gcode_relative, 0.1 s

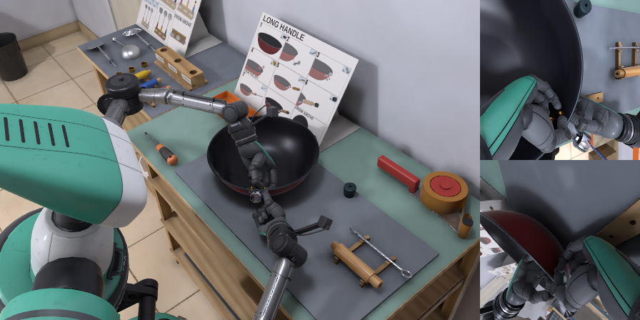R 485 218 84, -31 91 28, 14 33 -93, 0, tips 19 36 107, 20 55 109, 6 45 63, -10 43 56, -22 42 51. L 488 220 83, -11 -92 -38, -56 -26 79, 7, tips 18 -30 107, 18 -59 108, 6 -45 62, -10 -43 56, -22 -42 50. Base. Camera 425 -585 952, 1 73 -68, 99 -9 -8

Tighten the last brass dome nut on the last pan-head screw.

T1 G91 G1 X0.0 Y0.0 Z0.0 A0.0 B0.0 C0.0 S0.2
T2 G91 G1 X0.3 Y0.3 Z1.0 A1.2 B8.8 C3.6 S7.4
